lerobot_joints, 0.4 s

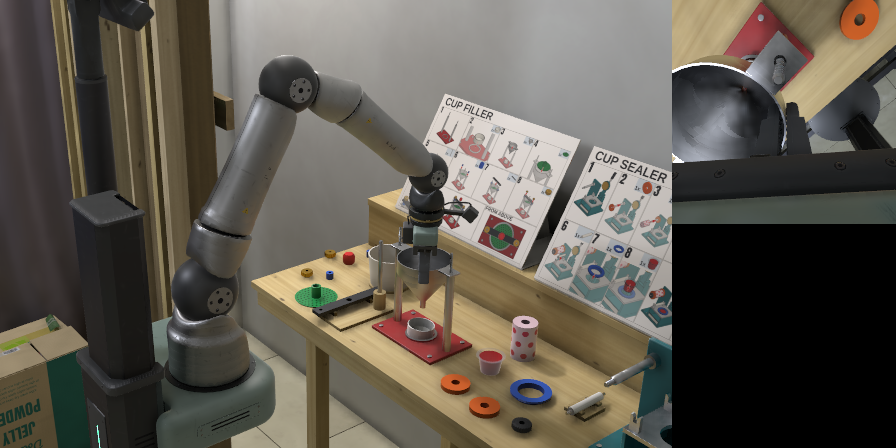R joints 1 22 -6 110 3 48 33, 508 -50 176, 0 0 -100, -67 -74 0, 5. Torso joints 503. Camera -679 -1346 1075, 55 73 -41, 80 -60 0
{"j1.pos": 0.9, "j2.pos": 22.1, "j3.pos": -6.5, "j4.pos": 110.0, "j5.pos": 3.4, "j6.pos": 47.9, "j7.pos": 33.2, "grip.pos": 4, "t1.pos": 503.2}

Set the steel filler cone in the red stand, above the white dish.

{"j1.pos": 0.8, "j2.pos": 22.2, "j3.pos": -6.5, "j4.pos": 110.1, "j5.pos": 3.5, "j6.pos": 47.8, "j7.pos": 33.1, "grip.pos": 20, "t1.pos": 503.2}
